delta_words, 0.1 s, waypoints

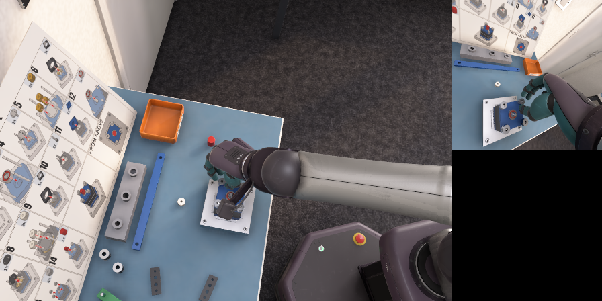R 40 803 308, 0 100 -2, -69 2 73, 17, tips 15 31 124, 24 62 125, 7 63 126, -10 40 66, -22 39 60. Base. Camera 925, 5 91 42, 100 -6 0

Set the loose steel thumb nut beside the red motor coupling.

R left 1 up 1 tipaway 1 cw 17 close 1t500500500i500500500r500500500l500500499 B500500500
